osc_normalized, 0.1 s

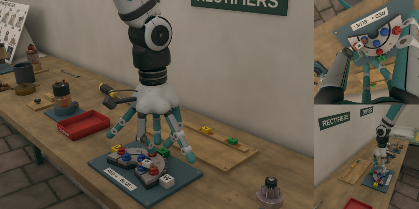R 499 -56 901, -1 -3 -100, 95 31 -2, 27, tips 0 -21 146, 111 -36 131, 13 17 146, -13 17 147, -112 -36 130. Camera 98 -645 1309, 52 76 -40, 81 -59 -5

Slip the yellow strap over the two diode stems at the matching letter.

[0.131, 0.038, 0.001, 0.002, -0.006, -0.035, 0.66, 0.000, 0.000, 0.000, 0.008, -0.002, -0.008, 0.000, 0.000, 0.000, 0.000, 0.000, 0.000, -0.006, 0.001, -0.006]
